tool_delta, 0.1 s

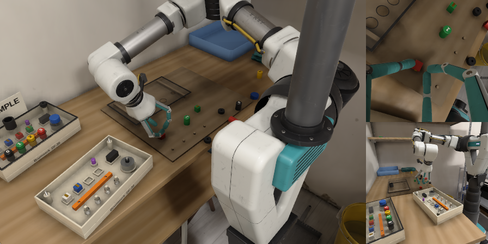R -62 644 746, 32 86 41, 79 0 -61, 17, tips 0 -31 199, 6 3 199, -6 3 199. Base. Camera 711, 0 64 77, 100 0 0

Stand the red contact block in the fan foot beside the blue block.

R508498497501509498499t500500500i500499500m501500500 B500500500
